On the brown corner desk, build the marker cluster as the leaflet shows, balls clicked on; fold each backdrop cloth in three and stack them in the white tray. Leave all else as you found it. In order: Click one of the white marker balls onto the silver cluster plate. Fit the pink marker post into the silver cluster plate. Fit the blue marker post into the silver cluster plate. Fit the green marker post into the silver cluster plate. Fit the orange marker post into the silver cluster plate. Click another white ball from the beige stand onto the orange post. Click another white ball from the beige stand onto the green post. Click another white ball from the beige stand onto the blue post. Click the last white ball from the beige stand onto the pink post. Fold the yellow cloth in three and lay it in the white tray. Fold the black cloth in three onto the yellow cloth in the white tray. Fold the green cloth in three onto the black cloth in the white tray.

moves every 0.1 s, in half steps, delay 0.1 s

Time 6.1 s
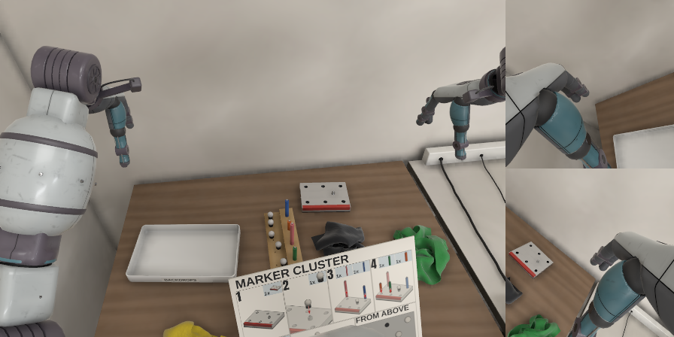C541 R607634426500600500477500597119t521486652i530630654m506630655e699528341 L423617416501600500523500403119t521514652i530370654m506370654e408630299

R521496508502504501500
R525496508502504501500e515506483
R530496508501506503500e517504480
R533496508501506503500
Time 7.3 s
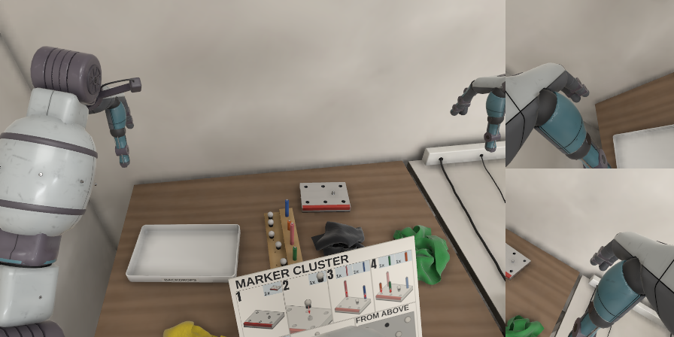C541 R627632431494600503489496599119t521486652i530630654m506630655e712538328 L423618416501600500523500403119t521514652i530370654m506370654e408630299

R546510504501508505500
R544512505499508506500
R542516504499508506500
R539518504500508507500e522540474
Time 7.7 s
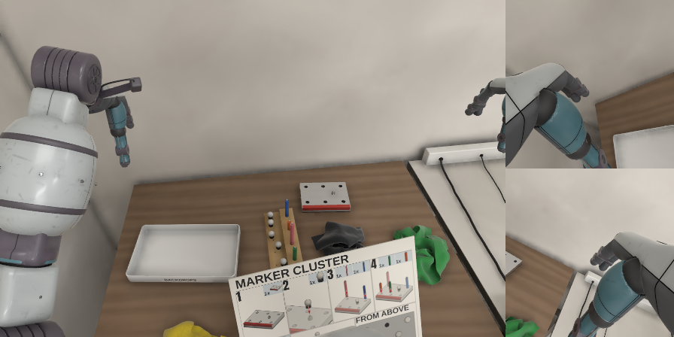C541 R637634432489599504495495600119t521486652i530630654m506630655e718546321 L423617415501600500523500403119t521514652i530370654m506370654e408630299

R533524503500506507500e523552476
R528526503499506509500e521556480
R524528503499506509500e519558483
R519530504498504511500e517562487
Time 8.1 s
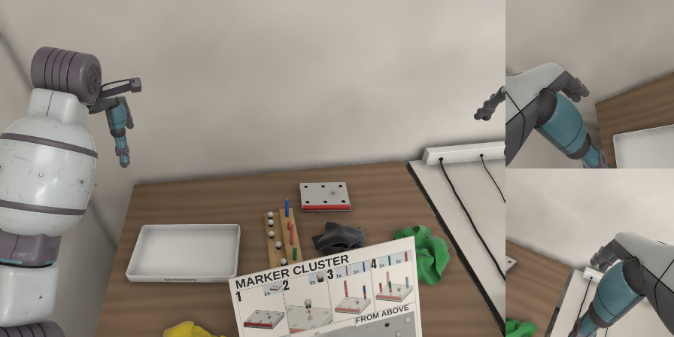C541 R644639433483598505501495600119t521486652i530630654m506630655e722556316 L423617415501600500523500403119t521514652i530370654m506370654e408630300

R511536504498502511500e515570490
R501540505498502511500e512572495
R493540508498500511500e507570500
R488538509498498511500e503568506
